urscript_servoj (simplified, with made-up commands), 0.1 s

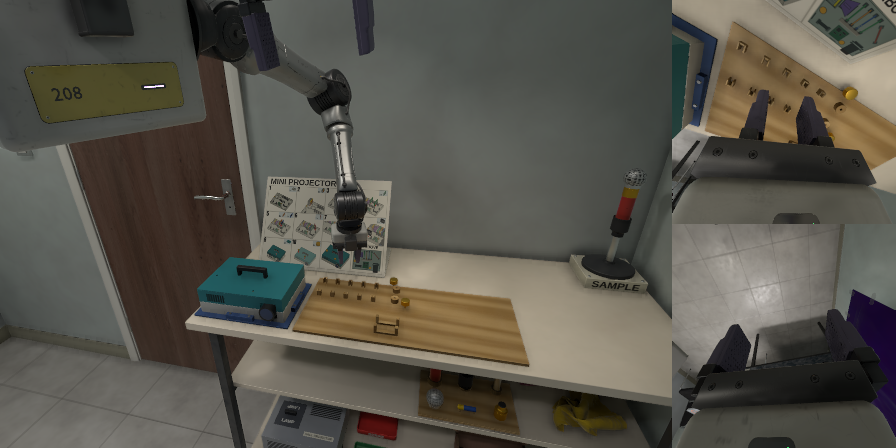R joints 100 14 -81 104 -81 91 -23, 437 50 651, 5 14 -99, 91 40 11, 94. L joints -11 71 -54 102 40 -50 -2, 156 485 119, -13 13 -98, 74 67 0, 37. Torso joints 692. Base. Camera 702 -264 640, -56 72 -41, 80 60 -4
right: servoj([1.7387, 0.2445, -1.4148, 1.8126, -1.4215, 1.5819, -0.3948])
right: rq_move(0)
left: servoj([-0.1845, 1.2454, -0.9345, 1.7807, 0.6916, -0.8742, -0.0400])
left: rq_move(156)
set_torso([0.692])
set_base([0.000, 0.000, 0.0000])

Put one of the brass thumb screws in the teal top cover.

left: servoj([-0.1268, 1.2558, -0.9554, 1.6941, 0.7618, -0.7757, -0.2901])
set_base([0.000, 0.000, 0.0001])
